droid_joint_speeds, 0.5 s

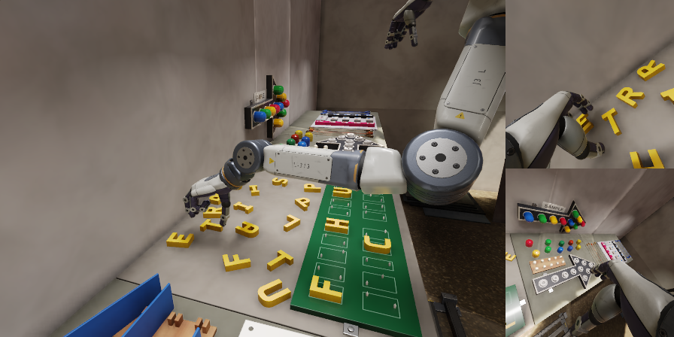R joints 99 10 -76 100 -117 102 -97, 517 59 461, 0 0 -100, 100 0 0, 96, tips 15 -12 123, 21 106 124, 4 106 125, -13 107 122, -28 104 102. L joints -22 32 46 82 26 -43 16, 294 745 59, 10 14 -99, -58 -80 -17, 66, tips 15 -6 125, 24 -87 125, 6 -87 125, -10 -40 66, -21 -39 60. Torso joints 882. Base. Camera -345 784 413, 91 -22 -34, -25 -97 -3

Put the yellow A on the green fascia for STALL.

[0.00, 0.00, 0.00, 0.00, 0.00, 0.00, 0.00, 0.00, 0.000, 0.000, 0.000, 0.000, 0.000, 0.000, 0.000, 0.000, 0.000, 0.000, 0.000, 0.000, 0.000, 0.000, 0.000, 0.20, 0.15, -0.18, -0.20, 0.06, -0.23, -0.01, 0.32, 0.000, 0.000, 0.000, 0.000, 0.000, 0.000, 0.000, 0.000, 0.000, 0.000, 0.000, 0.000, 0.000, 0.000, 0.000, 0.000, 0.000, 0.000, 0.000]
